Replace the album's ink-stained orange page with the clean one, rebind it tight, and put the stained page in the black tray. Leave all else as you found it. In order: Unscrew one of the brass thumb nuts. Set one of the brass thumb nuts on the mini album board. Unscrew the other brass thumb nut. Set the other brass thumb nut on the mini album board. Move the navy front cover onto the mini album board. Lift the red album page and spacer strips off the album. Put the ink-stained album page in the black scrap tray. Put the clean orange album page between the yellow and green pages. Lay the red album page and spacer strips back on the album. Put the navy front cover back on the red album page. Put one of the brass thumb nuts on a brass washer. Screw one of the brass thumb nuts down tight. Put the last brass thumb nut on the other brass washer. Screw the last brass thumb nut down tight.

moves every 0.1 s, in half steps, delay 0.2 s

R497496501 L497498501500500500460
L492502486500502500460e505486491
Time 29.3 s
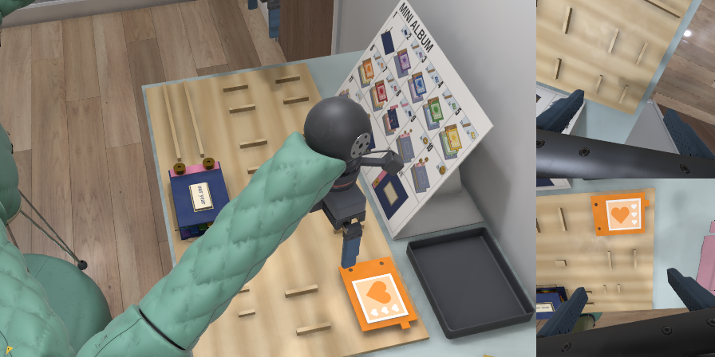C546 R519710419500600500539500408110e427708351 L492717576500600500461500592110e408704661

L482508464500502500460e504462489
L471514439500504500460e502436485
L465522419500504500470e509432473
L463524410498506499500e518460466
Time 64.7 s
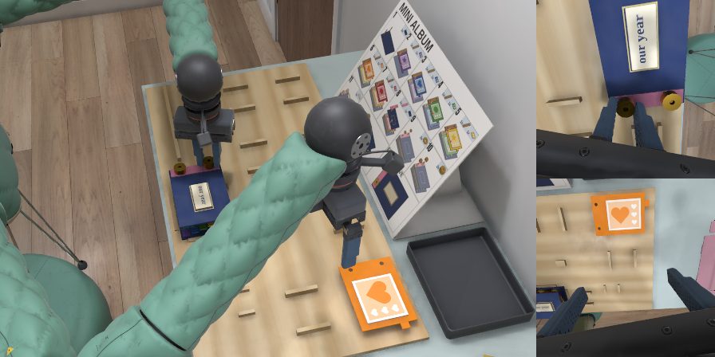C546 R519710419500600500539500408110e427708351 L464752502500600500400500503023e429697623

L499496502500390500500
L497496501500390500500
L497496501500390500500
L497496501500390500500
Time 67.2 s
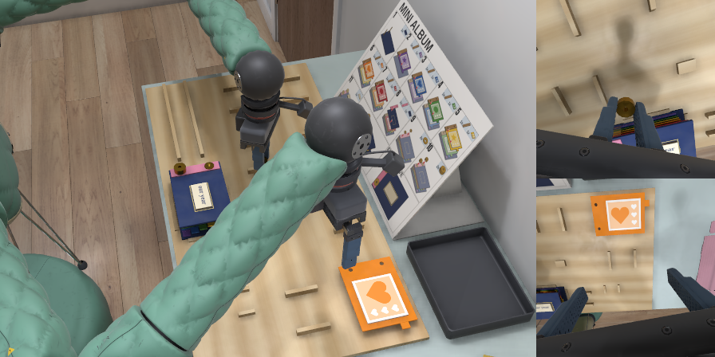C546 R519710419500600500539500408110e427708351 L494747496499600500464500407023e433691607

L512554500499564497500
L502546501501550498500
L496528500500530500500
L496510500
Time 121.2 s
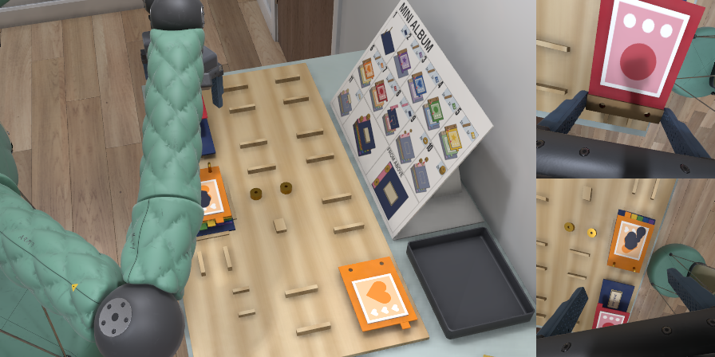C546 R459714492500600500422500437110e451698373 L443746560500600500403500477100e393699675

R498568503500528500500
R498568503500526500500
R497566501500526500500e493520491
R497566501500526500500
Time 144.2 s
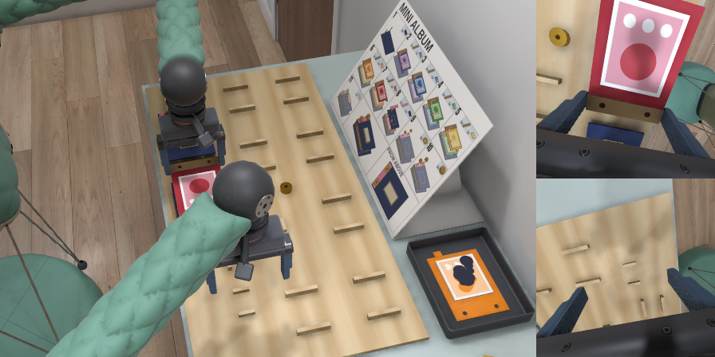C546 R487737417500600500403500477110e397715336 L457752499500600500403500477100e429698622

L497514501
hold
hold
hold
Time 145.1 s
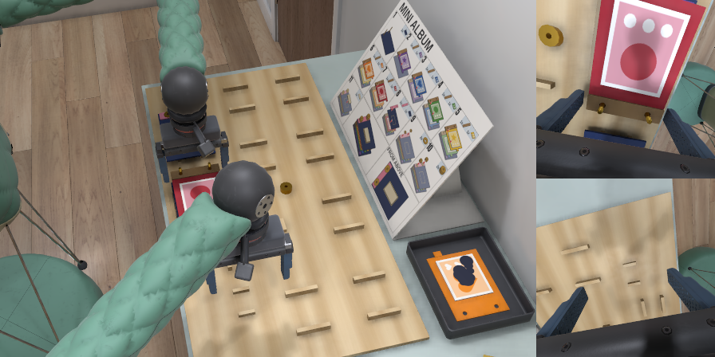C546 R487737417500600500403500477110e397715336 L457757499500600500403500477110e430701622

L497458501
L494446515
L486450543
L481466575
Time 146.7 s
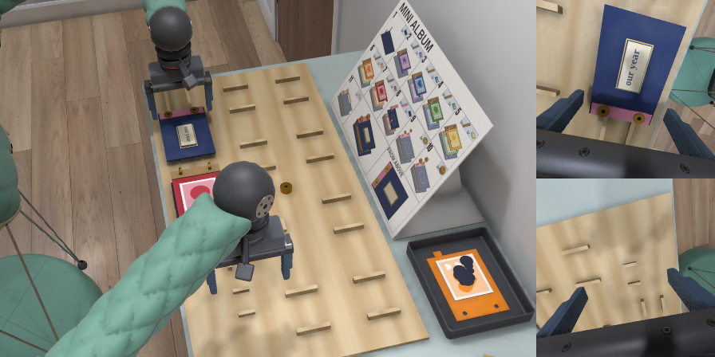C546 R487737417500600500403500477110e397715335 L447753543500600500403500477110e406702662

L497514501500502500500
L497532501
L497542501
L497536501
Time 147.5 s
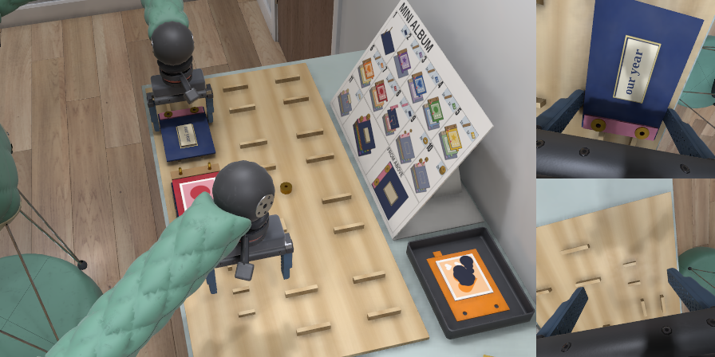C546 R487737417500600500403500477110e397715336 L447762544500600500403500478110e406707663

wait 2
L497496501500500500460
L497496501500500500460
L497496501500500500460
L497498501500500500490
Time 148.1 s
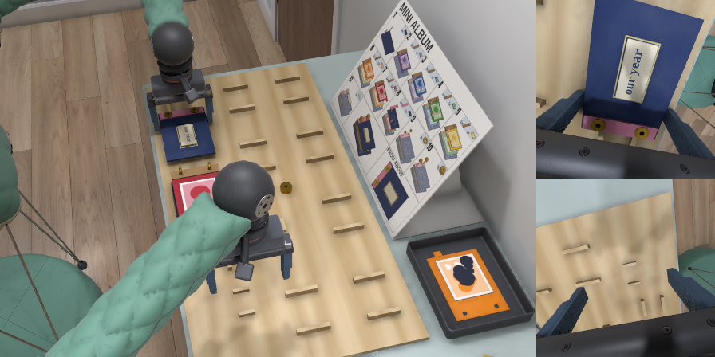C546 R487737417500600500403500477110e397715335 L447762544500600500403500478105e406707663

L497494501498500499490
L497486501498500499490
L499474502
L499464502
L498454499
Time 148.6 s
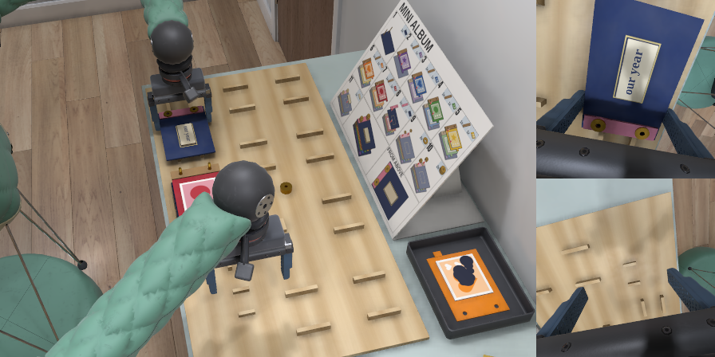C546 R487737417500600500403500477110e397715335 L447761544500600500403500478105e406707663

L498440496
L503444479e517468475
L511466451e536474451
L515484428e552488428
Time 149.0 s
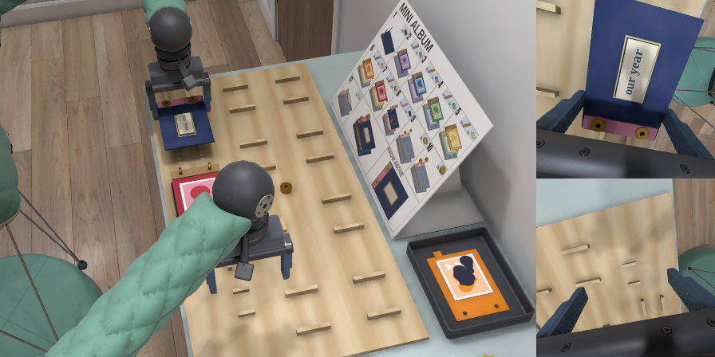C546 R487737417500600500403500477110e397715335 L447752543500600500403500478105e406702662

L516494419
L516496419
L516496419
L517496417
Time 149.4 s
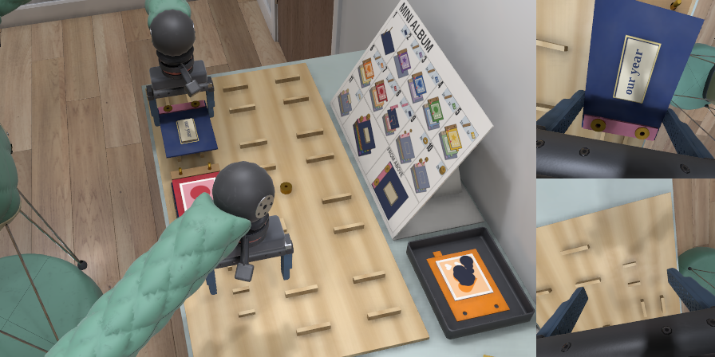C546 R487737417500600500403500477110e397715335 L450748529499600500403499478105e415697650

L516496419
L517498417
L516498421
L515498428
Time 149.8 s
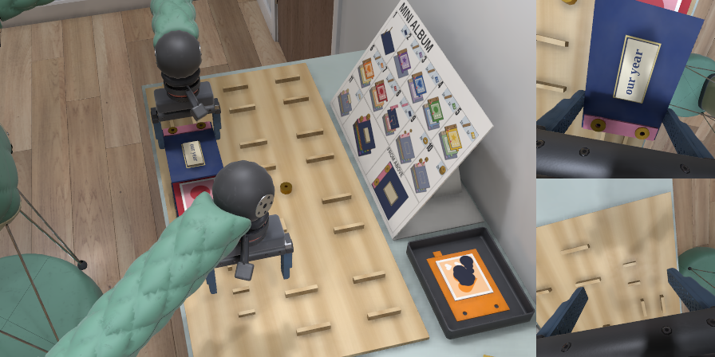C546 R487737417500600500403500477110e397715336 L454747511499600500403499477105e424697634

L512500437
L507506457
L503514479
L500514493
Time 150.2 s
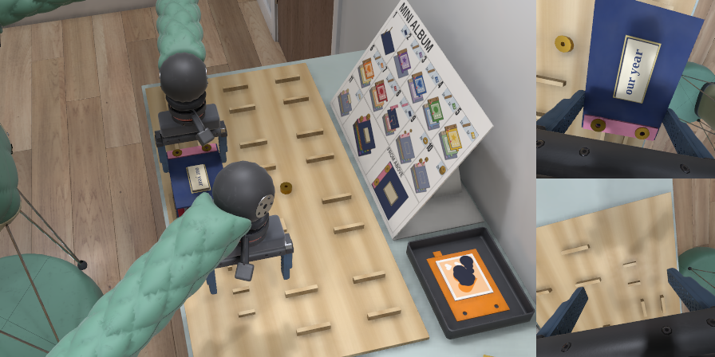C546 R487737417500600500403500477110e397715336 L458748496499600500403499478105e430696619

hold
hold
hold
L497498501
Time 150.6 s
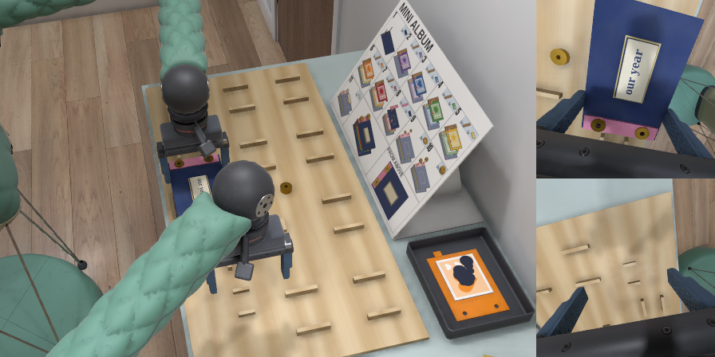C546 R487737418500600500403500477110e397715336 L459751493500600500403500478105e431698616

L497500501
L497506501
L497510501
L499506502
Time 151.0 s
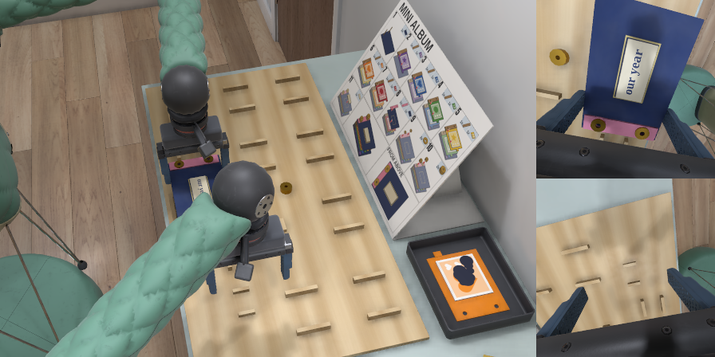C546 R487737417500600500403500477110e397715336 L459751493500600500403500478105e431698616

hold
L497496501
hold
hold
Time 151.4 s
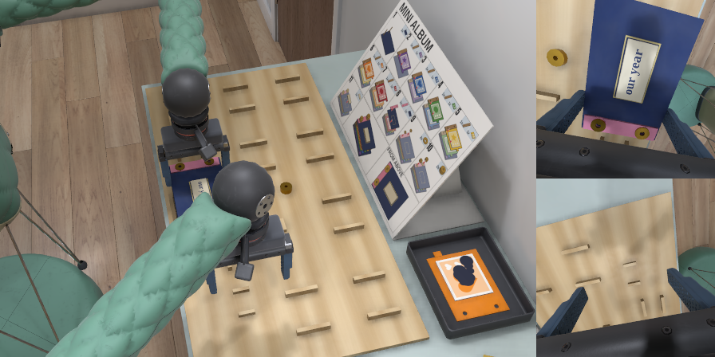C546 R487737417500600500403500477110e397715336 L459753493500600500403500478105e432699616

hold
L499502502
L497506501
L497510501
L497510501
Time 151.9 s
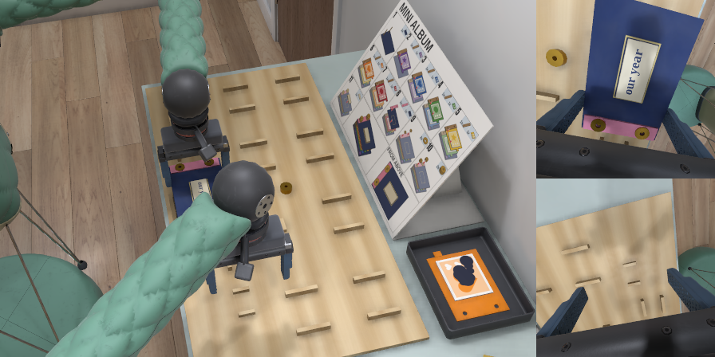C546 R487737417500600500403500477110e397715336 L459753493500600500403500478105e432699616

hold
L497500501
hold
hold
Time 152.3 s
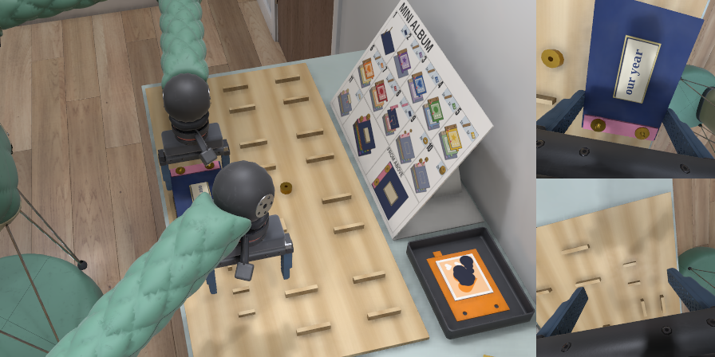C546 R487737417500600500403500477110e397715336 L459756492500600500403500478105e432701616

hold
L497496501500500500514
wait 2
L499498502
L499494502
L497482501
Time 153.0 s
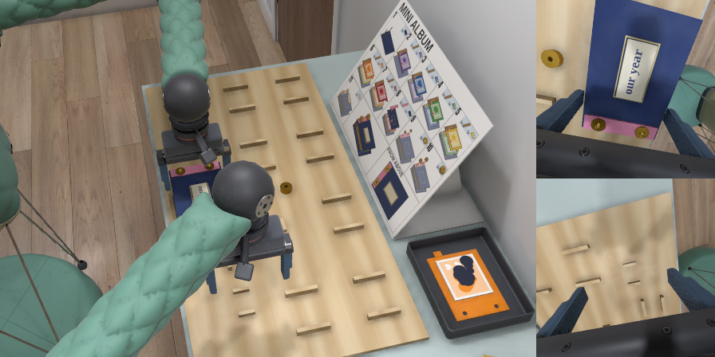C546 R487737417500600500403500477110e397715336 L459756492500600500403500478110e432701616

L497470505
L494464518
L492466530
L487478537
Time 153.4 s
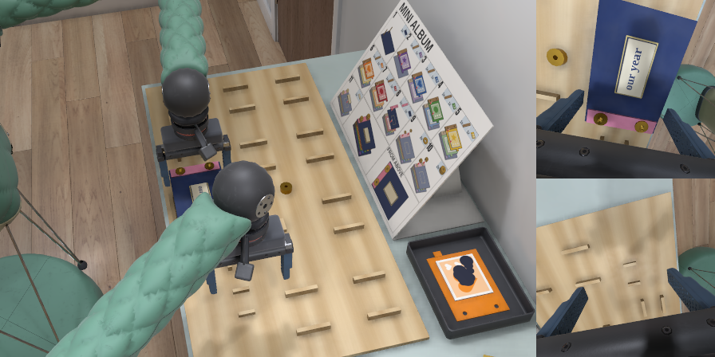C546 R487737417500600500403500477110e397715336 L459753493500600500403500478110e431699616

L490492533
L493498519
hold
hold
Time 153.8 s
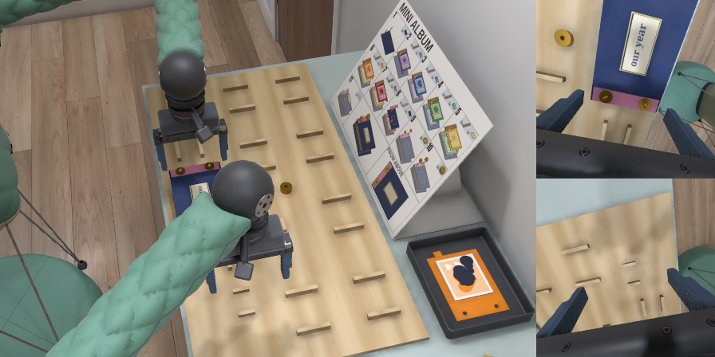C546 R487737418500600500403500477110e397715336 L457749500500600500403500477110e429697623

hold
L499498502500498500462
hold
hold
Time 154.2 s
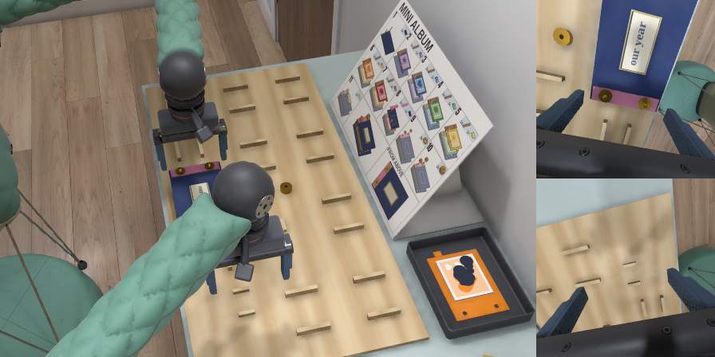C546 R487737417500600500403500478110e397715335 L457749500500600500403500477110e429697623

hold
hold
hold
L497498501
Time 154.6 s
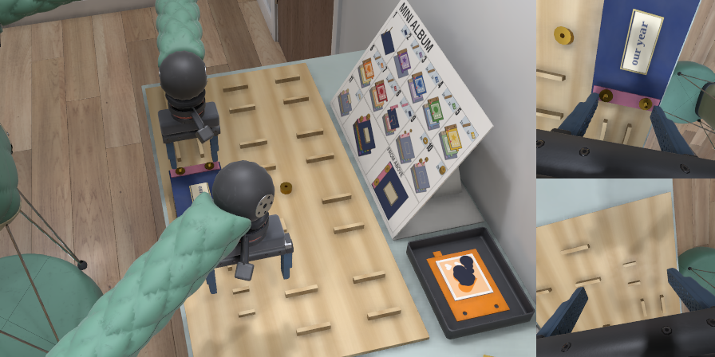C546 R487737417500600500403500477110e397715336 L457749500500600500403499477072e429697623

L497506501
L497516501
L496520502
L497516501
L502506497
L504500493
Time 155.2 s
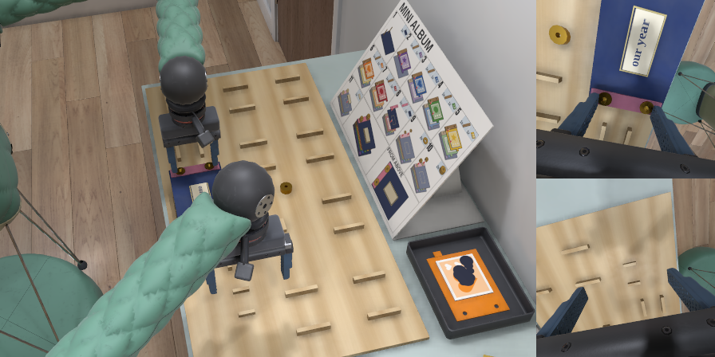C546 R487737417500600500403500477110e397715336 L457752500499600500403499477072e429699623

hold
L497498501
L490498508
L485498514
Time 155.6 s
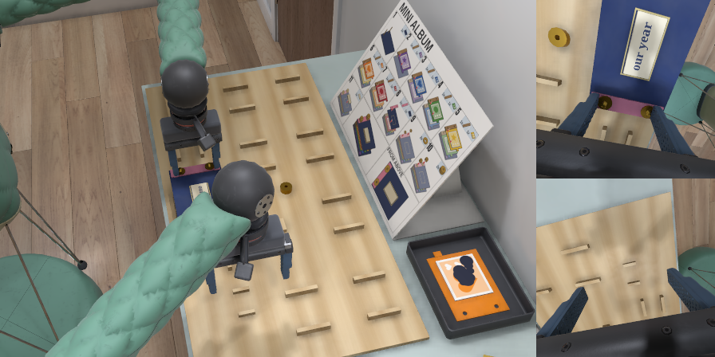C546 R487737417500600500403500477110e397715336 L458753499500600500403500476072e429699622

hold
L496498507
L502498504
L506498501
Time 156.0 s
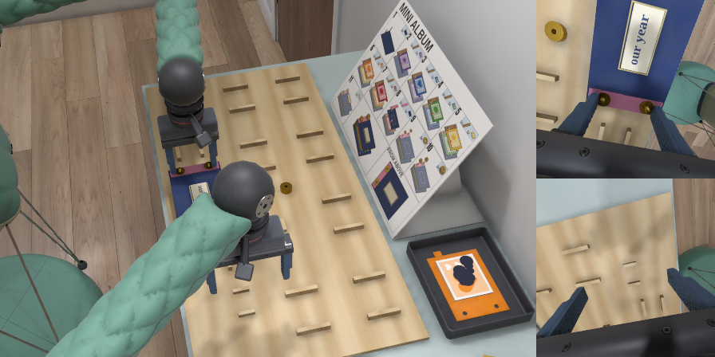C546 R487737417500600500403500477110e397715336 L456753501500600500403500477072e429700624

L501498491
L496500484
hold
hold
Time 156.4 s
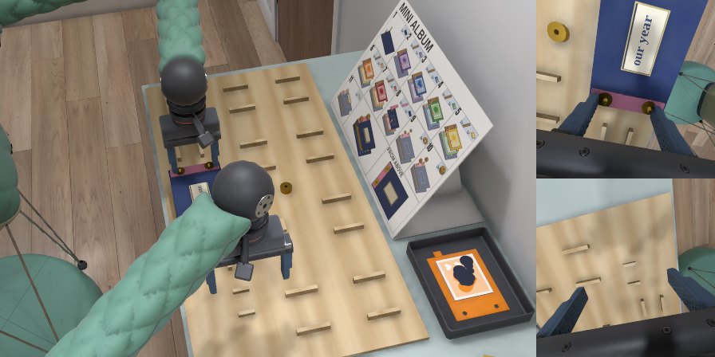C546 R487737417500600500403500477110e397715336 L457753500500600500403500477072e429700624

L497498505
L499498509
hold
hold
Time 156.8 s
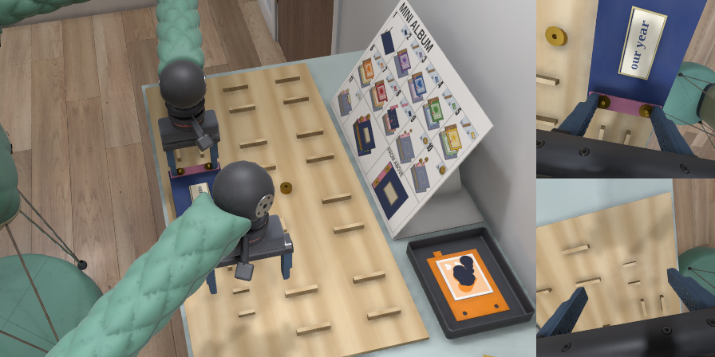C546 R487737417500600500403500477110e397715336 L457753499500600500403500477072e429699623

hold
L497488501
L503474499
L523464493500496500500
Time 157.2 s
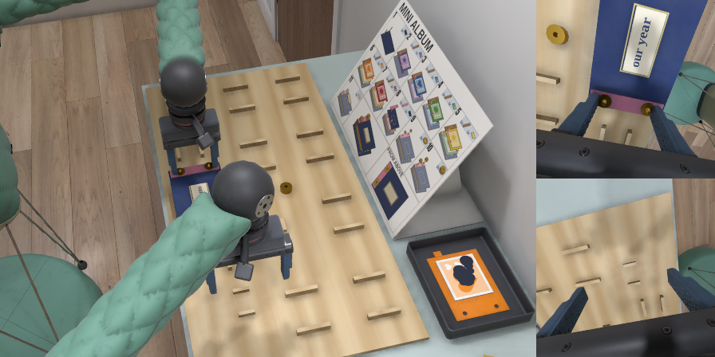C546 R487737417500600500403500477110e397715336 L457753500500600500403500477072e429700623

L549462485500492500500
L577474476501490498500
L596490471501490498500
L604500466500490500500
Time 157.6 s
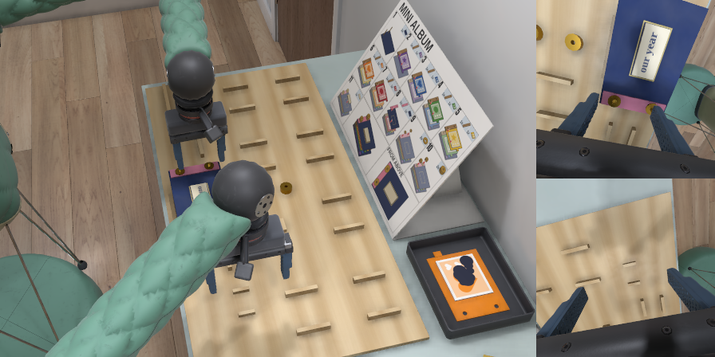C546 R487737417500600500403500477110e397715336 L461748499500600500403500475072e430696620

L597508469500490500500
L564526482499492497500
L530540492499492497500
L508530498
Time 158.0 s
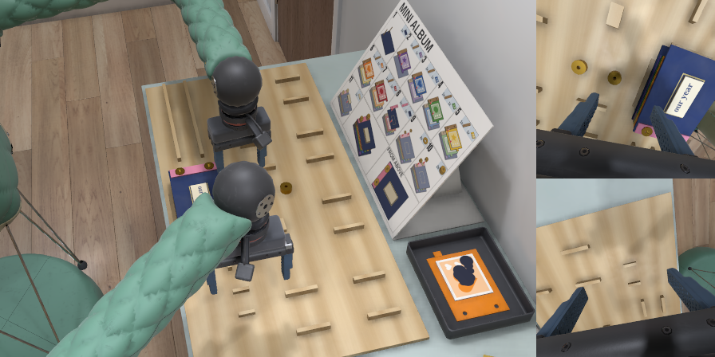C546 R487737417500600500403500477110e397715336 L484747492499600500406499467072e434697608

L500510500
hold
hold
L497496501500500500464
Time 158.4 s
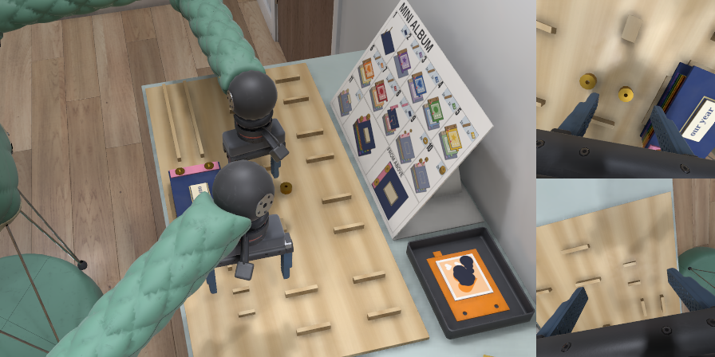C546 R487737418500600500403500477110e397715336 L488753491499600500407499464072e435700605

hold
hold
hold
hold
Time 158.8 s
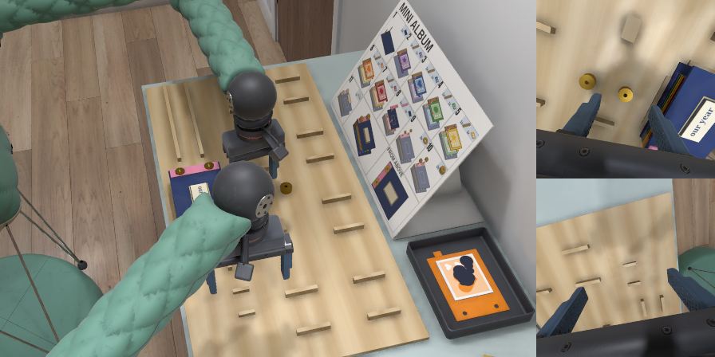C546 R487737417500600500403500477110e397715336 L488753490499600500407500464055e435700605

hold
L497500501
L497520501
L497540501
L497548501
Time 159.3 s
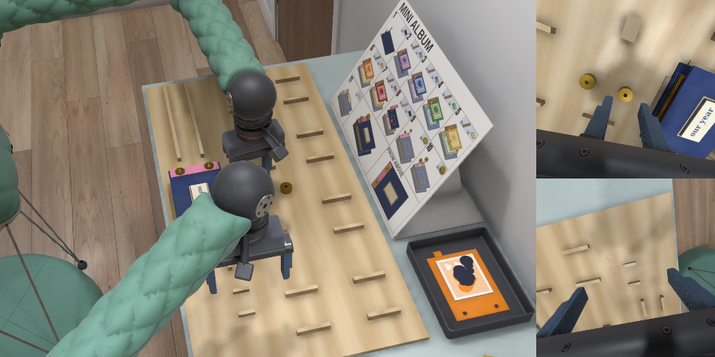C546 R487737417500600500403500477110e397715336 L488753490499600500407500464036e435700605

L499540502
L499524502
L497508501
hold
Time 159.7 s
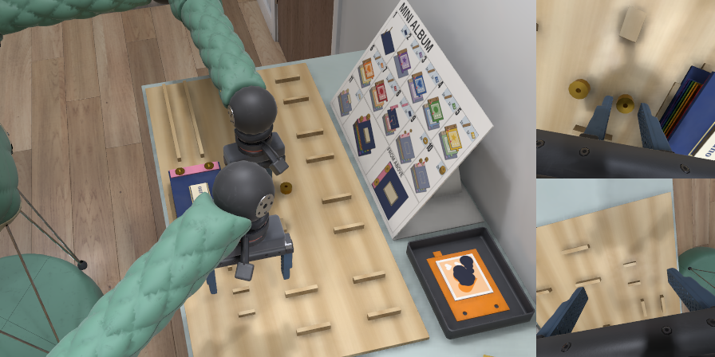C546 R487737417500600500403500477110e397715336 L488763490499600500407499464036e435705606

L497496501
L497496501500500500464
hold
hold
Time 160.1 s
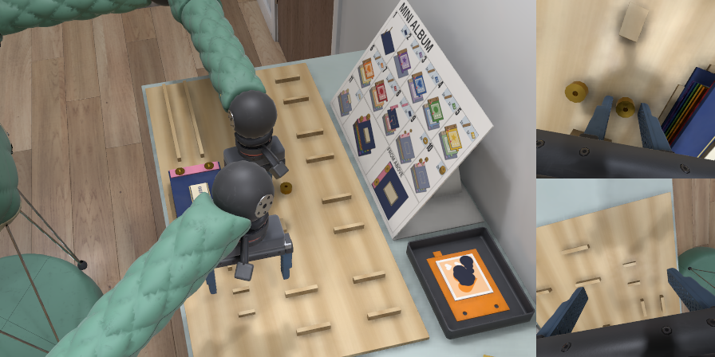C546 R487737417500600500403500477110e397715336 L488764490499600500407500464036e435706606

hold
L499494502
L499488502
L497478501498496499500
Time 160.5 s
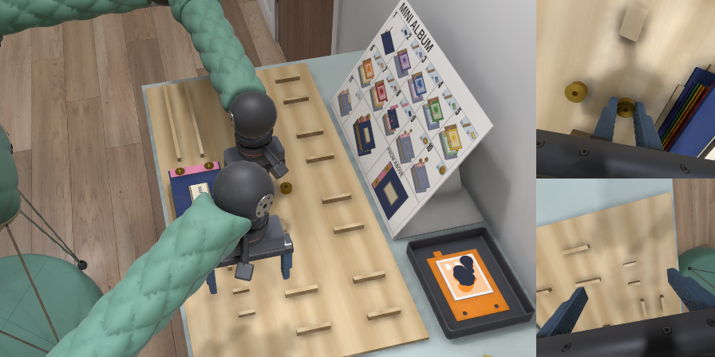C546 R487737417500600500403500477110e397715336 L488764490499600500407499464023e435706605

L497462501499472497500
L497448501501446498500
L496436500500428500500
L490430501500416500500
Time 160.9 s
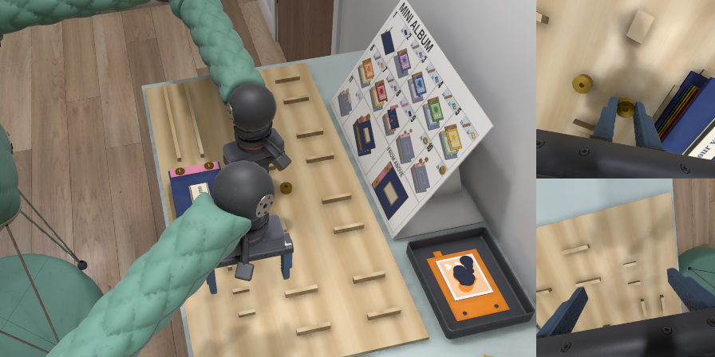C546 R487737417500600500403500477110e397715336 L488759490500600500413500451023e435703606

L475440506500408500500e495456497
L458454508500402500500
L440474511500402500500
L426488512499400502500
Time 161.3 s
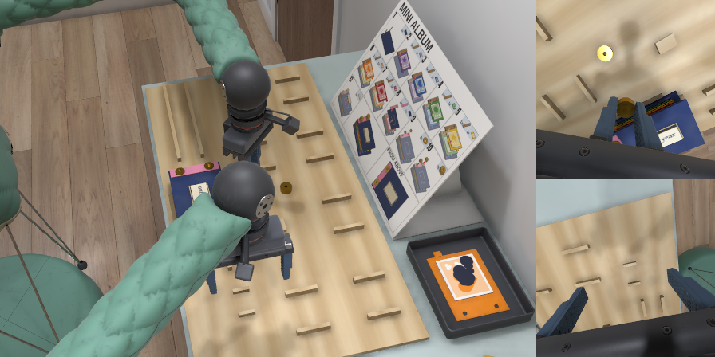C546 R487737417500600500403500477110e397715336 L485746491500600500458500409023e434694606

L420496513499404502500
L417496511499402502500
L416496513502402501500
L418496512502404501500
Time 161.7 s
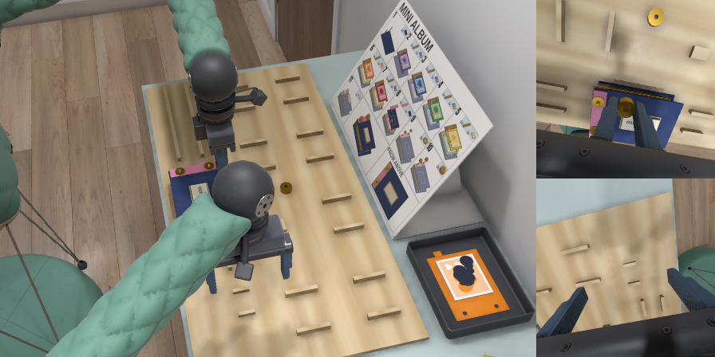C546 R487737417500600500403500477110e397715336 L469744493500600500529499404022e430687613

L423498512500408500500
L436498511499424502500
L450496510499442502500
L475496504499472502500
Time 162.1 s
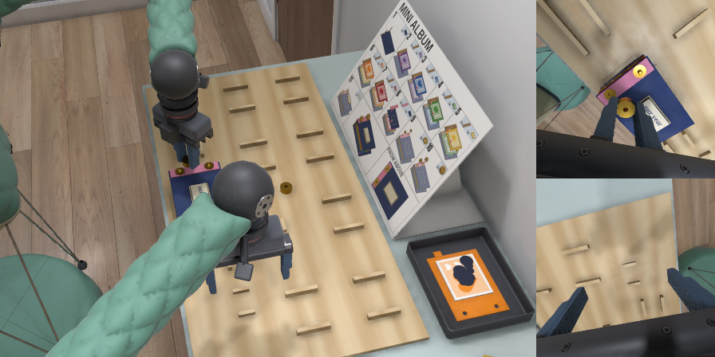C546 R487737417500600500403500477110e397714336 L453744495501600500583499444022e427679618

hold
L497498501
hold
hold
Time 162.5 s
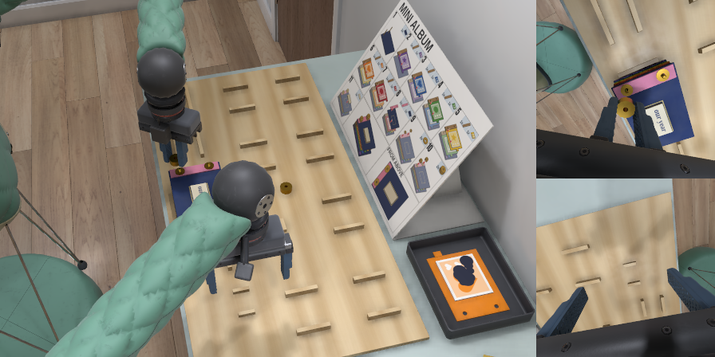C546 R487737417500600500403500477110e397715336 L449744496500600500592500461022e425676620

L499510506501480498500
L503522511501462498500
L503526511500462500500
L500522507500474500500
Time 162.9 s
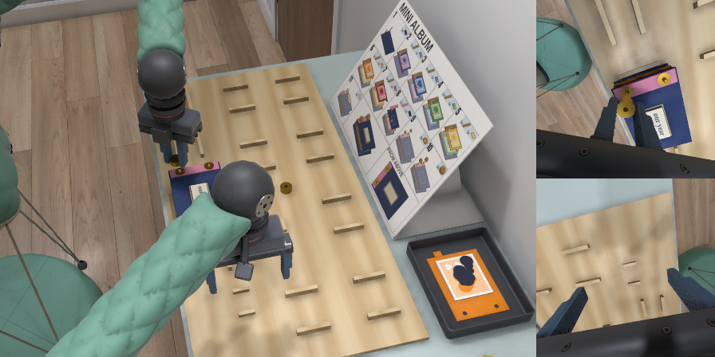C546 R487737417500600500403500477110e397714336 L449746497500600500595500470022e425675620

L498520503500486500500
L497514501
L497506501
hold
